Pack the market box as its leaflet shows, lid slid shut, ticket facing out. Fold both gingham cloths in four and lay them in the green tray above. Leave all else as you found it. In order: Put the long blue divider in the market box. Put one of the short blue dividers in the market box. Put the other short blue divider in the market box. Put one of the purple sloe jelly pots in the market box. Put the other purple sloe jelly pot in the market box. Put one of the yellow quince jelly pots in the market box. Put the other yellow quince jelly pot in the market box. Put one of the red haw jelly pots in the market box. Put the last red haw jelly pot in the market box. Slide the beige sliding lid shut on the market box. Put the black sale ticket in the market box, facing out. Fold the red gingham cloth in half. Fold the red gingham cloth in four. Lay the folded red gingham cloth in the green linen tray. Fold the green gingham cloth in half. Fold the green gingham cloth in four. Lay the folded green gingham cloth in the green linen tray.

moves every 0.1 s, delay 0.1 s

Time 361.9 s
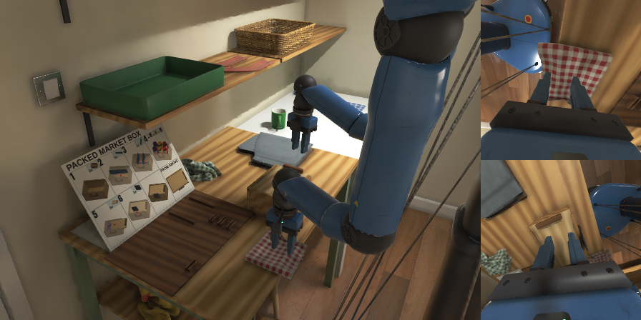C529 R553658548500600500569500428030e607617492 L532696461501600500414501551040e563618390

L491500492 B496489499
L491500492 B496489500
L491500491 B496488500
L490500491 B496487500
L489500491 B495487500
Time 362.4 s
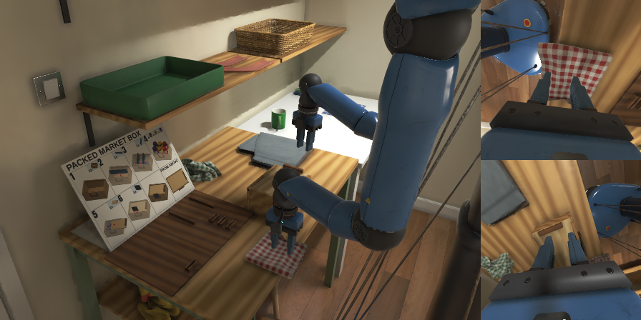C529 R559658553500600500569500428030e614617497 L532696461501600500414501551040e570618393

L488500490 B495486500
L488500490 B495485499
L488499490 B495485499
L488499490 B495485500
L488500489 B495485500
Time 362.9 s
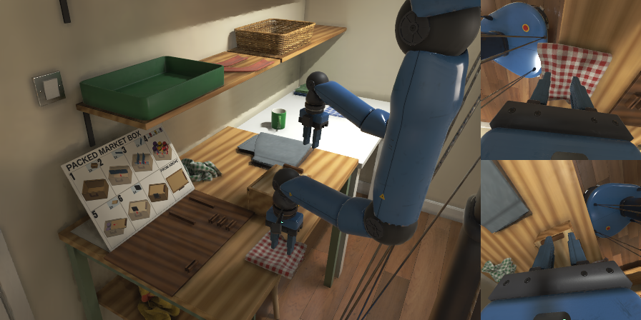C529 R565658558500600500569500428030e619617502 L532696461501600500414500551040e575618397

L488500489 B495485500
L487500489 B494484500
L487500488 B494484499
L488500489500499501500 B495484499
L488500489 B495484500
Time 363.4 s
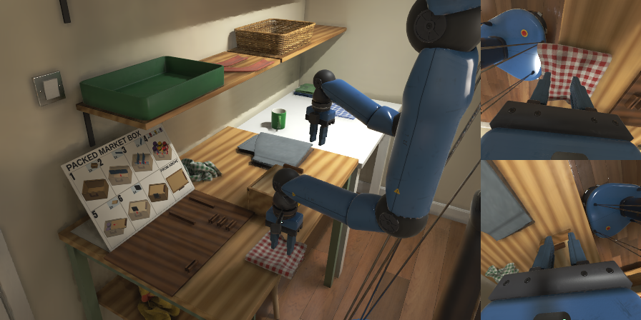C529 R572658564500600500569500427030e626617508 L532696461501600500414500551040e583618403

L487500489 B495485500
L488500490 B495485499
L488500490 B495485499
L488500489 B495485500
L489499490 B495486500
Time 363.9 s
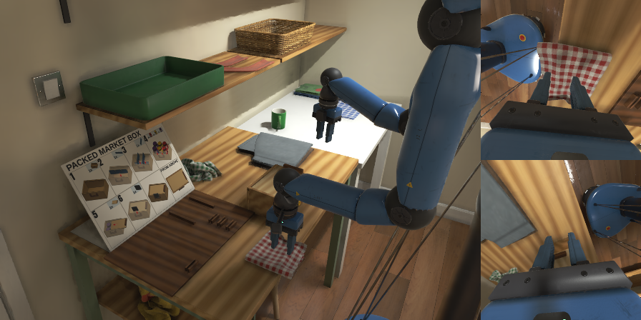C529 R579658570500600500569500427030e633617514 L532696462500600500414500551040e589618409

L489499491 B495487500
L489500491 B495487500
L490500491 B496488500
L491499492 B496489500
L491499493 B496489499
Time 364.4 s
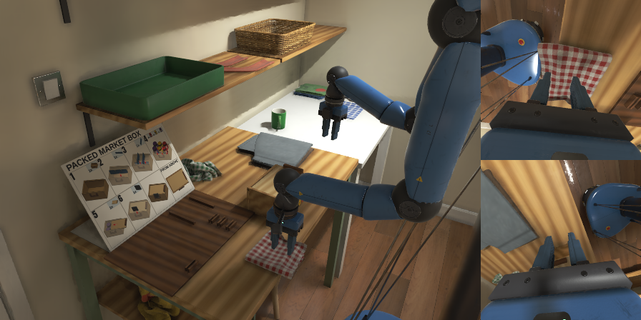C529 R585658575500600500569500427030e639617519 L532696461500600500414500551040e595618415

L491500493 B497489499
L493500494 B497491500
L494500494 B497492500
L494500494 B497493500
L495500495 B498494500
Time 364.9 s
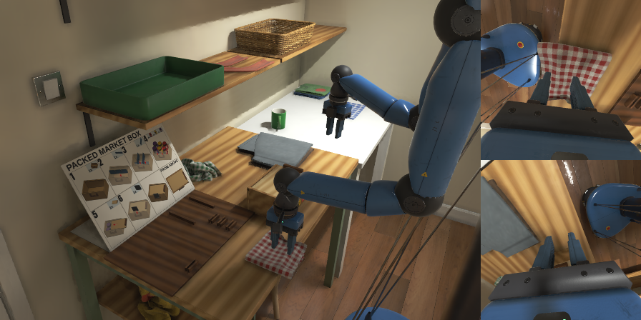C529 R590658579500600500569500427030e643617522 L532696462500600500414500551040e598618419

L496500496 B498495500
L496500497 B499495500
L497500498 B499496500
hold
L499499499
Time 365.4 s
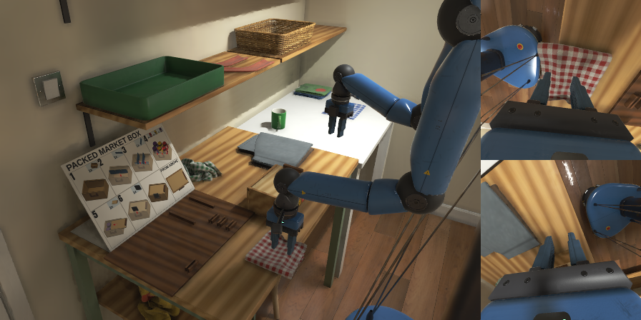C529 R592658581500600500569500427030e646617524 L532696461500600500414500551040e599618422

hold
hold
hold
hold
hold
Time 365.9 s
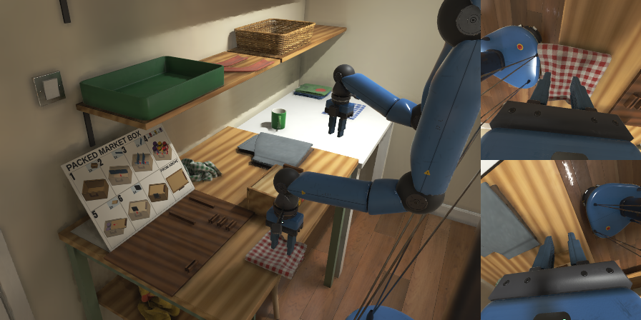C529 R592658581500600500569500427030e646617524 L532696461500600500414500551040e599618422

L502499499501500502503
L503499498503500504506
L506500496504500507500
L508500495506500510507
L510500494507500512500
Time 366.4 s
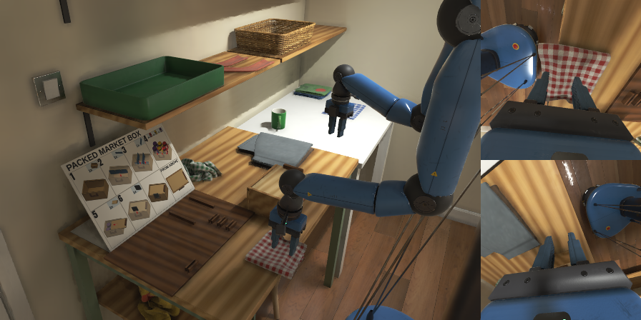C529 R592658581500600500569500427030e646617524 L533695460494600504414493551046e604618419

L510500495508500513500
L508501496508500513500
L507502496508500513505
L506503496508500513500
L506503496508500513500
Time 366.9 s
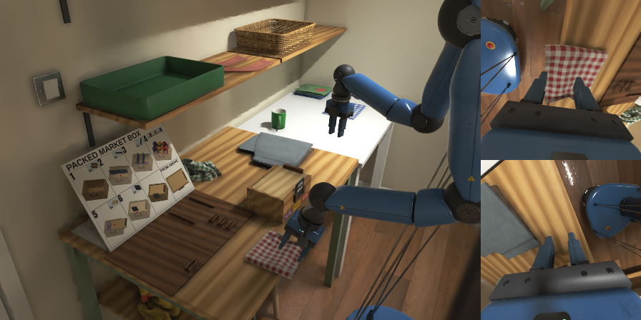C529 R592658581500600500569500427030e646617524 L538696458470594518419465548053e621615409

L507503496507500512500
L507503496507500512503
L506504496508500513500
L505505496508500513500
L504505497508500513500
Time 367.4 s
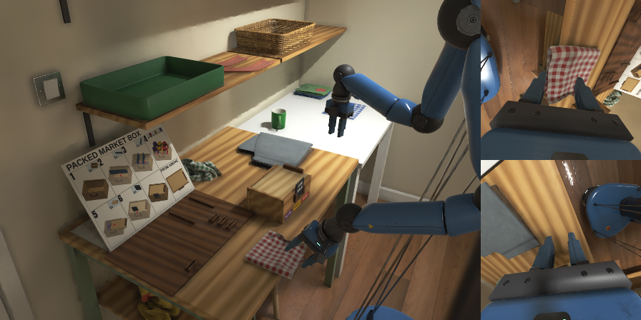C529 R592658581500600500569500427030e646617524 L542698456449580530431441541056e631611403

L504505498508500513504
L504506498508500513500
L504507498507500513500
L503506498507500512500
L502506498508500512500
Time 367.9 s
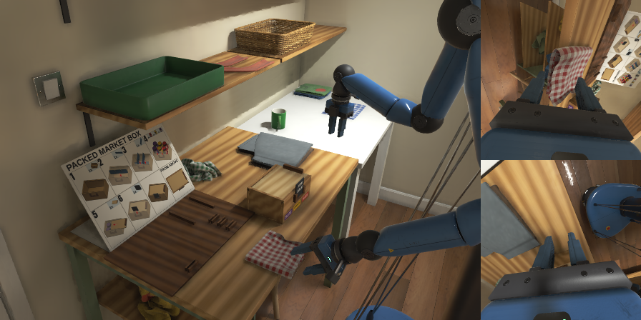C529 R592658581500600500569500427030e646617524 L544701454431560541448420531060e633610402

L501507499508500513500
L500508501508500513500
L498508501507500512500
L498507500507500511500
L499505500505500508500
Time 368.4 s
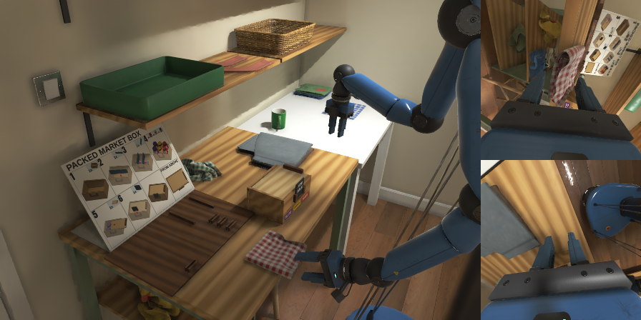C529 R592658581500600500569500427030e646617524 L545706454420536547469407519060e624614407

L500503501503500505500
hold
hold
L500500499500500500500
hold
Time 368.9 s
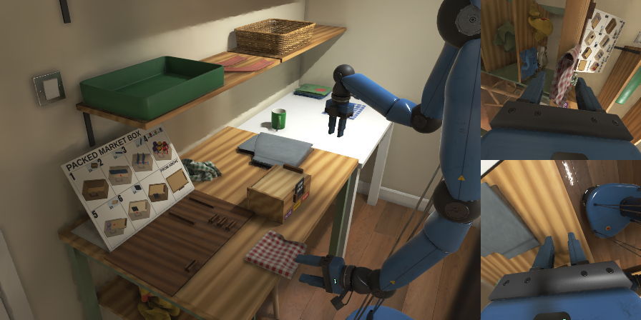C529 R592658581500600500569500427030e646617524 L544707454417526549478403513060e615616412

hold
L498500502
L495499503
L492499505
L490500506500500500503
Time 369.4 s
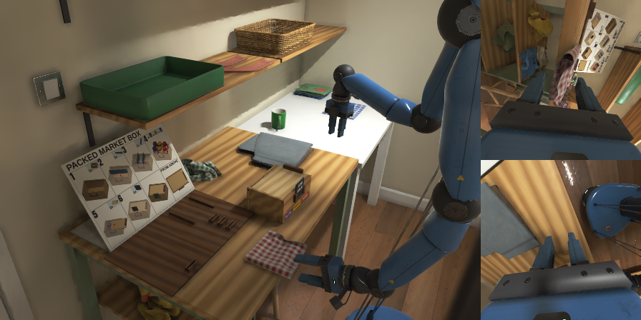C529 R592658581500600500569500427030e646617524 L543707455417526549478403513060e615616413

L488500507
L488499507500500500495
L489500507
L490500507500500500484
L493499504
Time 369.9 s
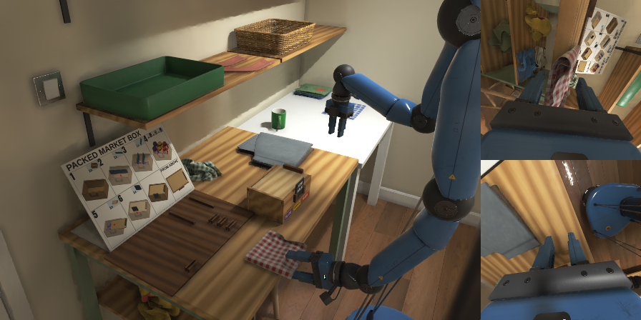C529 R592658581500600500569500427030e646617524 L537707458417526549478403513056e610617415

L497499501500500500491
hold
L501500500500500500491
hold
L501499500500500500492
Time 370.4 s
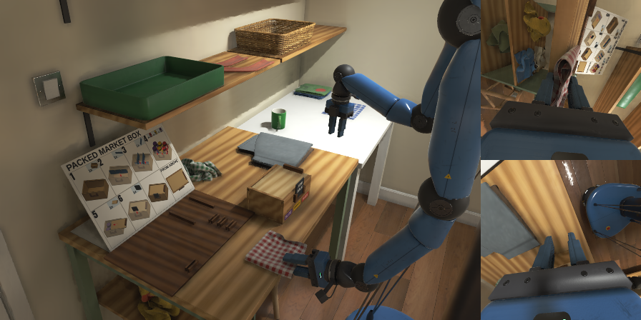C529 R592658581500600500569500427030e646617524 L535707459417526549478403513029e609617416

L501499499
L501499499500500500490
L501499499
L501500499500500500495
L501500499
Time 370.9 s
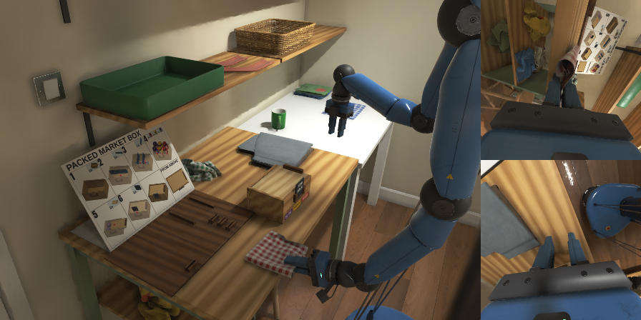C529 R592658581500600500569500427030e646617524 L536707459417526549478403513011e610617415

L501499500
hold
hold
hold
L501500499
hold
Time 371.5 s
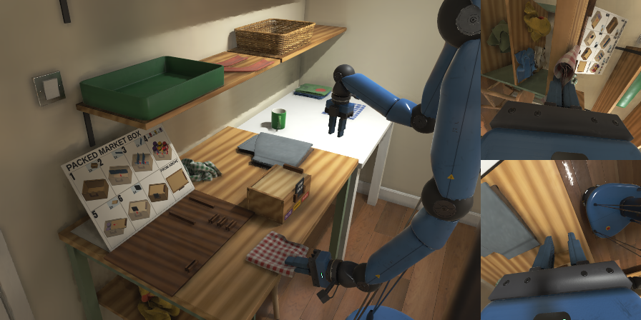C529 R592658581500600500569500427030e646617524 L536707459417526549478403513007e611617415

hold
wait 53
L500498500
L500497500
L500495500
L499492500
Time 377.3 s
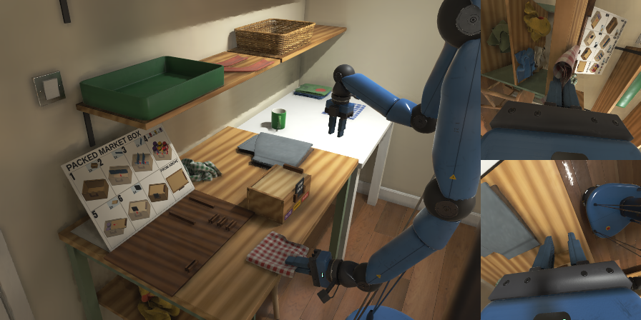C529 R592658581500600500569500427030e646617524 L536706459417526549478403513007e612617414

L499490501
L499490501
L498488501
L497484502
L497481502499500499500
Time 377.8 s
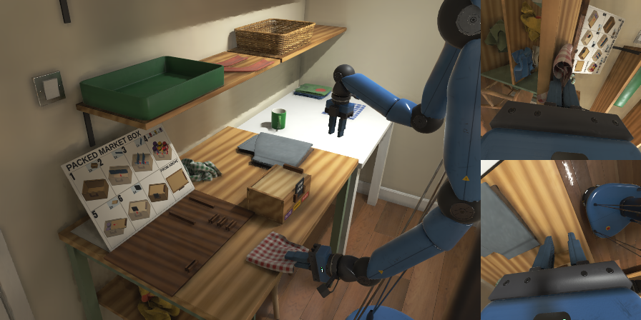C529 R592658581500600500569500427030e646617524 L535701459417526549478403513007e618616411

L496480502
L495479502500500499500
L495478503500500499500
L495477504499500499500
L493475505499500498500
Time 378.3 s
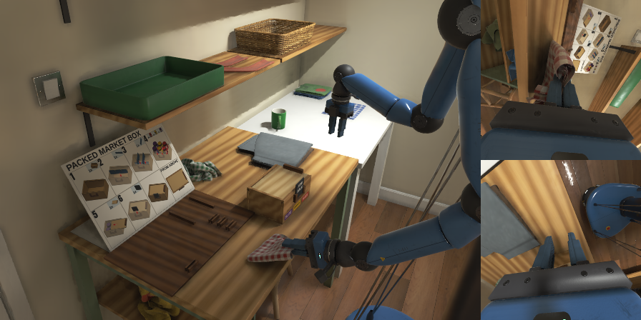C529 R592658581500600500569500427030e646617524 L533690461417528549476404514007e627613406

L492473505499500498500
L491473505499500499500
L491473505499500499500
L493475504499500498500
L494481503
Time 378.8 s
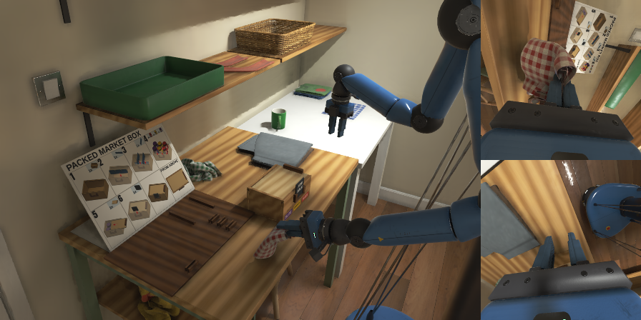C529 R592658581500600500569500427030e646617524 L528675463418532548472405517007e633610402

L496488502
L498494501500500500500
hold
hold
hold
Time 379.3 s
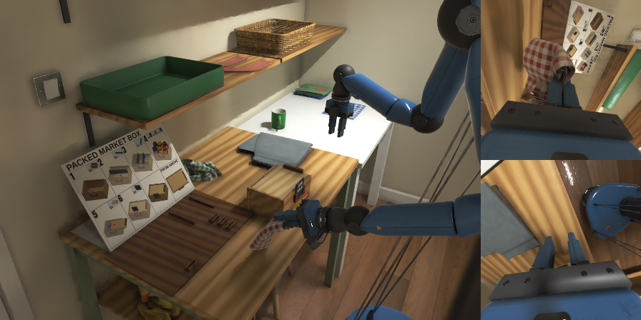C529 R592658581500600500569500427030e646617524 L527669464419534548471406517007e634609401

hold
hold
hold
L498495501
L496488503
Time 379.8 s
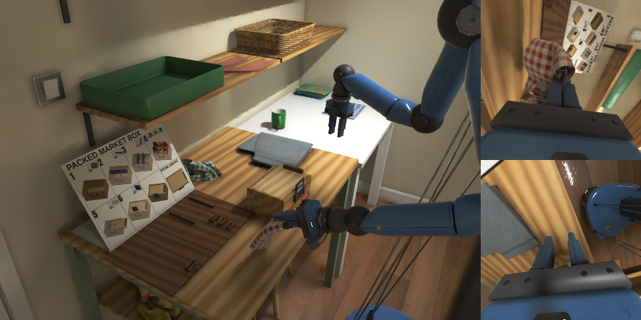C529 R592658581500600500569500427030e646617524 L527669464419534548471406517007e634609401

L492480505499500499500
L489472506
L487464508
L485459510500500499500
L483456511
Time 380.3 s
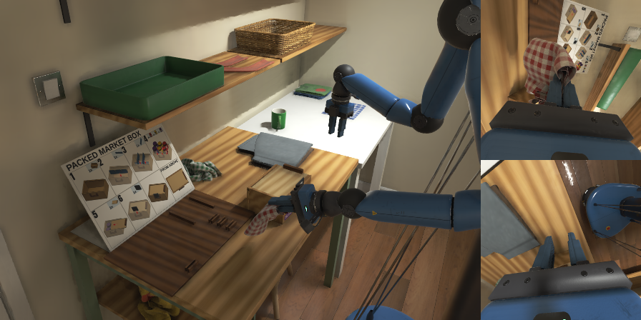C529 R592658581500600500569500427030e646617524 L522657467419535547470406518007e634609401

L483456510
L483456510
L483455510499500499500
L483455510
L483456510
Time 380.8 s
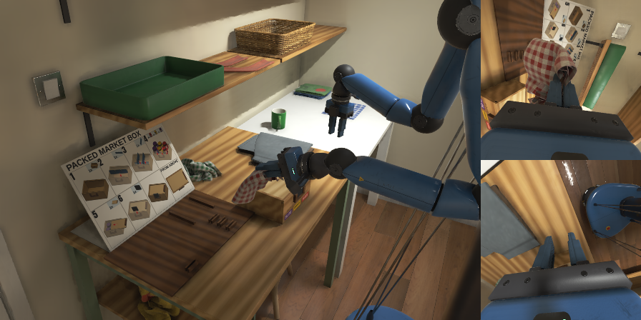C529 R592658581500600500569500427030e646617524 L512632473420537547468407519007e628612405

L483457510499500499500
L483456510
L483455510500500499500
L483456510499500498500
L484456511
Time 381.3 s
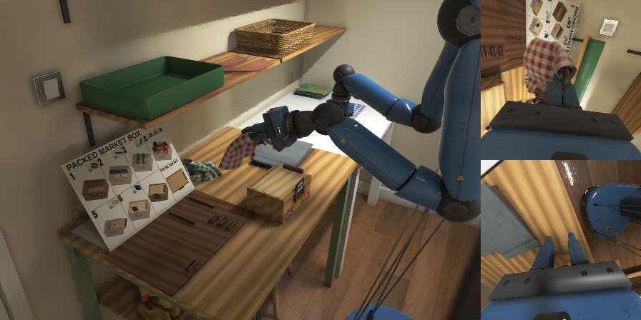C529 R592658581500600500569500427030e646617524 L503607478420538547467408520007e613617414

L484456511499500499500
L484456510499500498500
L484457509
L485458509499500498500
L486459508
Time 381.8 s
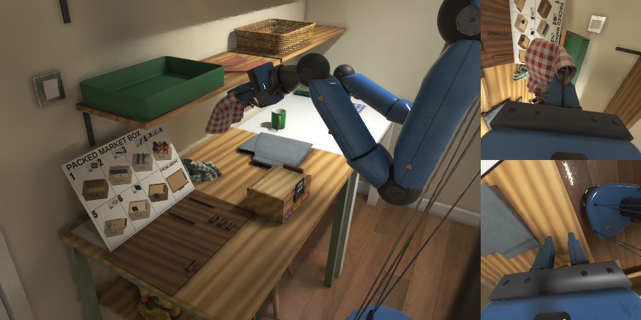C529 R592658581500600500569500427030e646617524 L494583484422542546464409521007e587616429

L487460508499500498500
L488461507499500498500
L490466506499500498500
L492472505499500498500
L494480504
